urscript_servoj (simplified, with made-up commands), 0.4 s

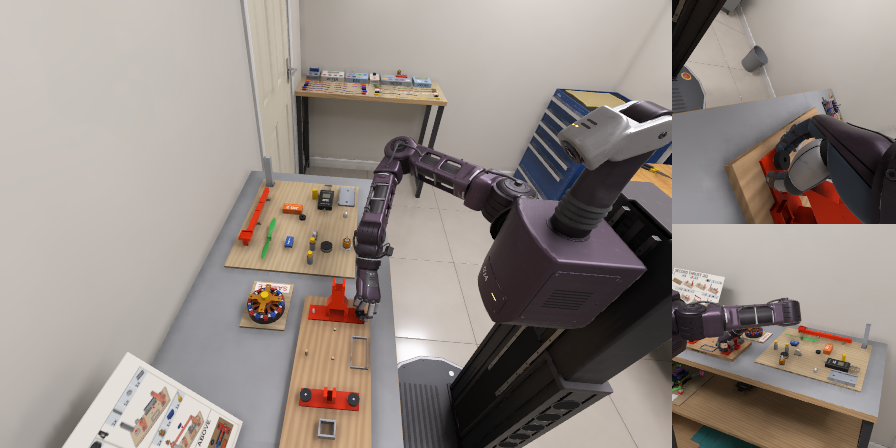R joints 90 48 -118 122 89 -28 -50, 377 -45 898, 29 11 -95, -35 94 0, 30, tips 13 20 104, 20 60 105, 6 66 106, -8 34 55, -18 33 50. Torso joints 682. Base. Camera 441 432 1614, 3 -75 -66, -100 -7 4
servoj([1.5673, 0.8396, -2.0515, 2.1371, 1.5550, -0.4820, -0.8641])
rq_move(160)
set_thumb([0.013, 0.020, 0.104])
set_index([0.020, 0.060, 0.105])
set_middle([0.006, 0.066, 0.106])
set_ring([-0.008, 0.034, 0.055])
set_little([-0.018, 0.033, 0.050])
set_torso([0.682])
set_base([0.000, 0.000, 0.0000])

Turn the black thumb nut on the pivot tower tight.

servoj([1.5596, 0.7579, -2.0367, 2.1141, 1.4744, -0.4757, -0.7386])
rq_move(169)
set_index([0.020, 0.058, 0.105])
set_middle([0.005, 0.059, 0.105])
set_base([0.000, 0.000, -0.0006])
